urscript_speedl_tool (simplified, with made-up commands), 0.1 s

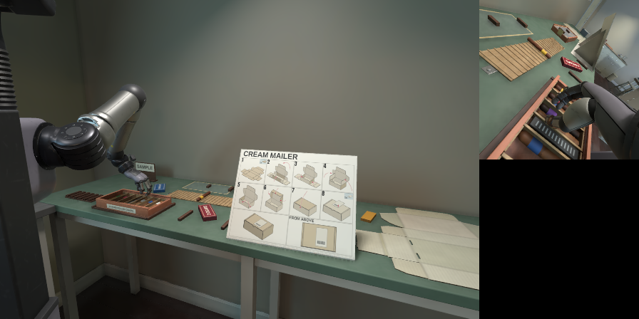R -407 354 1020, 7 98 19, 93 0 -37, 21, tips 12 23 105, 20 56 106, 5 56 106, -8 34 55. Base. Camera 411, 0 20 98, 100 -1 0

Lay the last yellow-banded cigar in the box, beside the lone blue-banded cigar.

speedl(in_tool([0.089, 0.138, -0.045, 0.01, -0.15, 0.00]), a=5)
rq_move(184)
set_thumb([0.000, 0.000, 0.000])
set_index([0.000, 0.000, 0.000])
set_middle([0.000, 0.000, 0.000])
set_ring([0.000, 0.000, 0.000])
set_base([0.000, 0.000, 0.00])
